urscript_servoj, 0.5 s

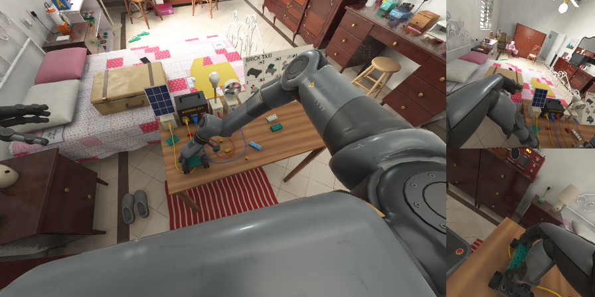R joints 83 30 -126 81 -7 22 83, 442 48 55, -11 -3 -99, -10 100 -2, 57, tips 17 10 123, 27 84 124, 6 84 124, -14 43 56. L joints -67 85 45 110 -22 30 167, 466 389 395, 24 -77 -59, -95 -30 1, 96, tips 17 13 122, 29 -106 123, 6 -107 125, -18 -107 121. Torso joints 749. Camera 114 -15 707, 49 -11 -86, -22 -97 0
servoj([1.4421, 0.5153, -2.2054, 1.4215, -0.1172, 0.3866, 1.4404]) # right
rq_move(104) # right
set_thumb([0.017, 0.010, 0.123]) # right
set_index([0.027, 0.084, 0.124]) # right
set_middle([0.006, 0.084, 0.124]) # right
set_ring([-0.014, 0.043, 0.056]) # right
servoj([-1.1760, 1.4902, 0.7876, 1.9145, -0.3755, 0.5310, 2.9124]) # left
rq_move(0) # left
set_thumb([0.017, 0.013, 0.122]) # left
set_index([0.029, -0.106, 0.123]) # left
set_middle([0.006, -0.107, 0.125]) # left
set_ring([-0.018, -0.107, 0.121]) # left
set_torso([0.749])

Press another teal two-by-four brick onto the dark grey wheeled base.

servoj([1.4407, 0.5130, -2.2054, 1.4189, -0.1179, 0.3864, 1.4402]) # right
rq_move(86) # right
set_thumb([0.017, 0.006, 0.123]) # right
set_index([0.027, 0.087, 0.124]) # right
set_middle([0.006, 0.087, 0.124]) # right
set_ring([-0.013, 0.043, 0.056]) # right
servoj([-1.1756, 1.4916, 0.7868, 1.9136, -0.3747, 0.5310, 2.9124]) # left
set_index([0.029, -0.106, 0.124]) # left
